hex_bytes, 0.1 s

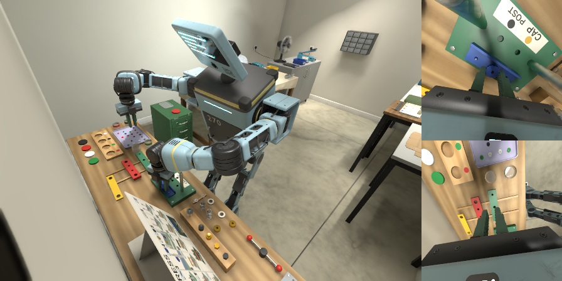R -378 540 885, 0 100 2, 75 -1 66, 15. L -186 718 630, 2 100 1, 89 -1 -45, 27. Base. Camera 761, 3 58 82, 100 -5 0

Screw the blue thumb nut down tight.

800800800800800800DD17FF7F28007F8800AB5C7C800800800
